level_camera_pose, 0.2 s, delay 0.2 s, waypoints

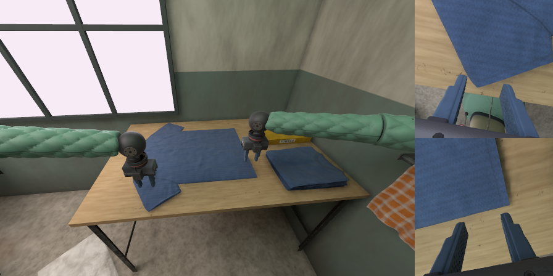R 215 509 540, 0 100 0, 100 0 5, 42. L -252 514 393, 0 100 0, 100 0 6, 42. Base. Head 8 35. Camera 629, 0 58 81, 100 0 0
R554627385500600500600500505042 L437629348500600500600500506042 B500500500 E500500

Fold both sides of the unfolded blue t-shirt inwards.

R556644383500600500600500510042 L439644345500600500599500510042
